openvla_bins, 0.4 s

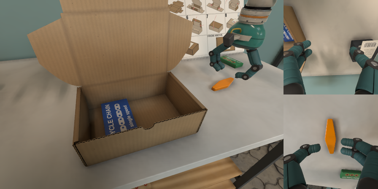R 273 -67 432, 1 78 62, -55 -52 65, 43, tips 0 -31 130, 12 29 130, -12 29 131. L -281 -43 182, -3 69 72, -99 9 -12, 92, tips 0 55 146, 12 -54 147, -12 -54 147. Base. Head -8 39. Camera 1046, 0 -78 -63

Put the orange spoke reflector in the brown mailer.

129 147 145 128 128 128 86 128 128 128 128 128 128 128 128 128 128 128 128 128 128 128 188 128 128 128 128 128 128 128 128 128 128 128 128 128 128
